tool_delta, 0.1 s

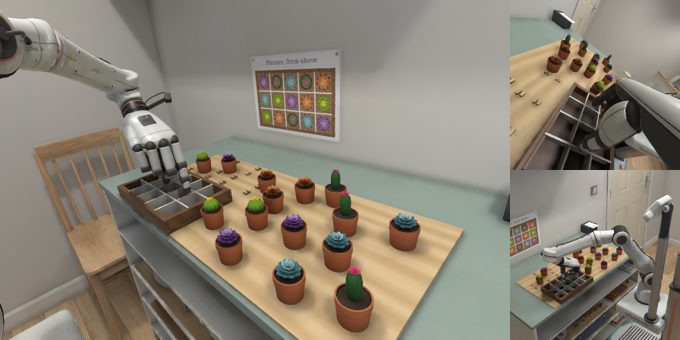R -252 297 692, 6 100 -6, 63 -8 -77, 58, tips 21 14 181, 31 126 182, 8 60 138, -14 57 94, -31 56 84. Base. Camera 375, -4 39 92, 99 10 0

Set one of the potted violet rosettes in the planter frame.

R500500500500500500540t500472495i492523494m501503468r500500500l501499501 B500500500
